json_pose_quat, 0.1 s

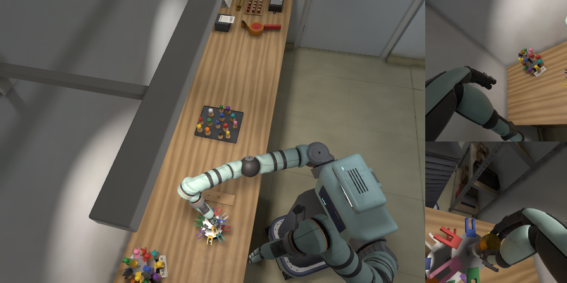R 611 -141 264, 0 0 -100, -38 93 1, 25, tips 14 22 104, 18 60 105, 3 58 105. L 487 112 641, 0 0 -100, -100 0 0, 81, tips 13 10 103, 18 -89 104, 3 -90 105. Base. Camera 626 193 1498, -10 -49 -87, -95 30 -6
{"right": {"position": [0.611, -0.141, 0.264], "rotation": [0.002, 0.192, -0.981, -0.002], "gripper": 0.025, "thumb": [0.014, 0.022, 0.104], "index": [0.018, 0.060, 0.105], "middle": [0.003, 0.058, 0.105]}, "left": {"position": [0.487, 0.112, 0.641], "rotation": [0.000, -0.707, 0.707, 0.000], "gripper": 0.081, "thumb": [0.013, 0.010, 0.103], "index": [0.018, -0.089, 0.104], "middle": [0.003, -0.090, 0.105]}, "base": [0.000, 0.000, 0.000]}

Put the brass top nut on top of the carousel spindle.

{"right": {"position": [0.610, -0.141, 0.263], "rotation": [0.003, 0.119, -0.993, -0.002], "gripper": 0.010, "thumb": [0.015, 0.034, 0.101], "index": [0.017, 0.051, 0.103], "middle": [0.004, 0.054, 0.104]}, "left": {"position": [0.487, 0.113, 0.641]}, "base": [0.000, 0.000, -0.001]}
